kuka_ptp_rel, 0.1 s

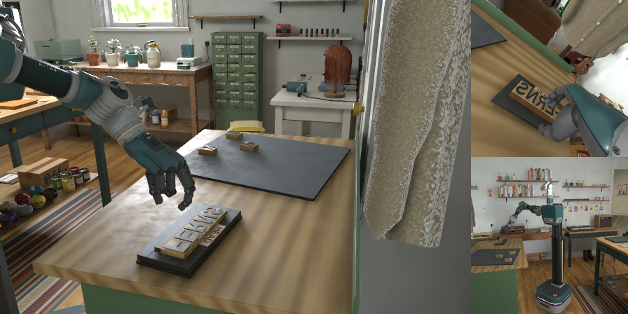R joints 52 108 -81 128 35 -57 95, 349 -482 84, 3 -3 -100, 67 -74 4, 42, tips 15 20 125, 24 77 126, 6 77 126, -10 40 66, -21 39 59. Torso joints 735. Base. Camera 188 -1167 429, 38 86 -35, 91 -41 -1

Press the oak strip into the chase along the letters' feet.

PTP_REL {A1 -0.05, A2 3.60, A3 1.24, A4 0.53, A5 3.03, A6 1.92, A7 -2.91}
GRIP(69.2)
SET_thumb({thumb_x -0.1, thumb_y -5.8, thumb_z 0.0})
SET_index({index_x 0.7, index_y 5.6, index_z -0.1})
SET_middle({middle_x 0.0, middle_y 4.7, middle_z -0.1})
